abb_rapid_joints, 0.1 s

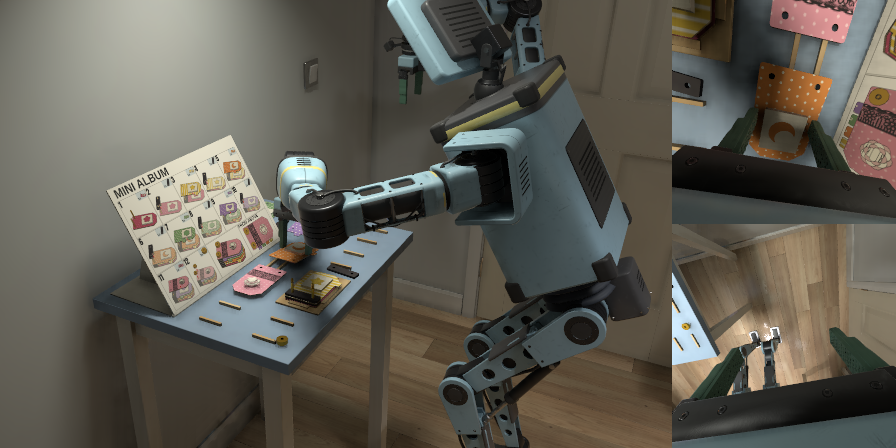R joints 12 137 32 108 -46 81 -144, 439 -305 286, 0 0 -100, 0 -100 0, 110. L joints 108 46 -82 103 77 -97 -36, 515 257 26, 0 13 -99, 100 -5 0, 64. Torso joints 355. Base. Camera -253 1552 813, 41 -80 -44, -89 -45 0
T_ROB_R: MoveAbsJ [12.4,137.1,31.7,108.3,-46.4,81.4,-144.1], vmax, fine, tool0;
T_ROB_R: g_MoveTo 110.0;
T_ROB_L: MoveAbsJ [107.5,45.9,-81.8,103.1,76.7,-96.7,-36.5], vmax, fine, tool0;
T_ROB_L: g_MoveTo 64.3;
Set_torso [355.5];
Set_base [0.0,0.0,0.0];

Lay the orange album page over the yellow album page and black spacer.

T_ROB_L: MoveAbsJ [107.4,46.0,-81.9,103.1,76.5,-96.4,-36.5], vmax, fine, tool0;
Set_base [-0.1,-0.2,0.0];
